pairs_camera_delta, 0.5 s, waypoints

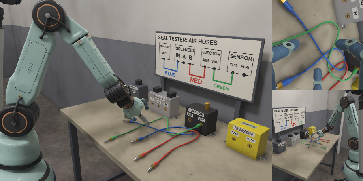R 31 123 1050, 43 47 77, 90 -29 -32, 73, tips 0 -44 146, 38 23 146, -39 22 146. Base. Camera 1388, 0 -95 -32

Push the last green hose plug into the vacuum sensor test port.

position x=-11 y=-5 z=+0 rotation rx=+1.7 ry=+20.2 rz=+7.2 grip=+3 thumb thumb_x=+0 thumb_y=-2 thumb_z=+1 index index_x=+1 index_y=+1 index_z=+1 middle middle_x=-1 middle_y=+1 middle_z=+1
